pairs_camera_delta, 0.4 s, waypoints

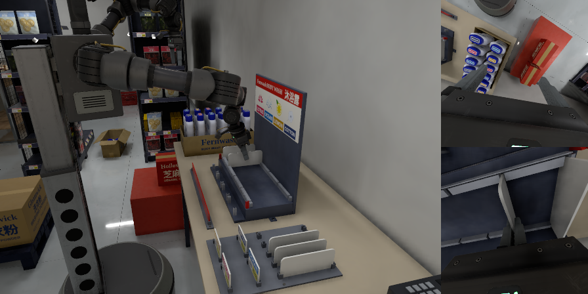R 110 42 1248, 30 86 42, -23 -36 90, 3. L -238 -458 1543, 2 93 38, -43 -34 84, 110. Base. Camera 607, -1 -93 -38

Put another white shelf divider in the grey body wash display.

R: position x=+2 y=+8 z=+4 rotation rx=+0.1 ry=+0.0 rz=-0.1 grip=-3 | L: position x=+0 y=+1 z=+0 | base forward=+0 left=+0 turn_left=+0.0
